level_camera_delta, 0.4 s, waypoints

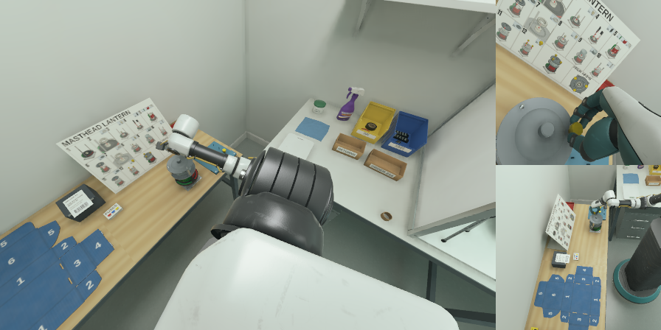R -300 581 496, 0 100 -1, -75 0 66, 13, tips 15 35 123, 23 62 125, 5 62 124, -10 41 58, -21 40 52. Base. Head -69 54. Camera 1553, 0 81 59, 100 0 0

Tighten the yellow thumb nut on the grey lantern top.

R498499502500598499487t504524490i498487495m500488494r500501499l500501499 B500500500 E500500
